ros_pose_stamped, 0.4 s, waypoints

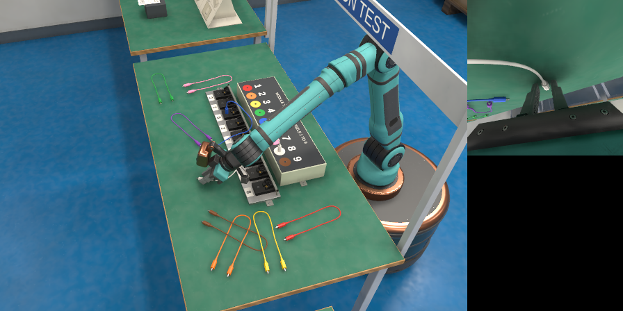R 863 181 816, 62 -23 -75, 35 94 0, 24. Base. Camera 925 1175 1962, -11 -68 -72, -99 17 0
pose: {position: {x: 0.8631, y: 0.1810, z: 0.8163}, orientation: {x: 0.168, y: 0.919, z: -0.063, w: 0.351}}
gripper: {position: 0.0235}
base: {forward: 0.0000, left: 0.0000, turn_left: 0.000}

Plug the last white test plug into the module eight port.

pose: {position: {x: 0.8630, y: 0.1817, z: 0.8204}, orientation: {x: 0.168, y: 0.919, z: -0.063, w: 0.351}}
gripper: {position: 0.0000}
base: {forward: -0.0001, left: 0.0000, turn_left: 0.000}
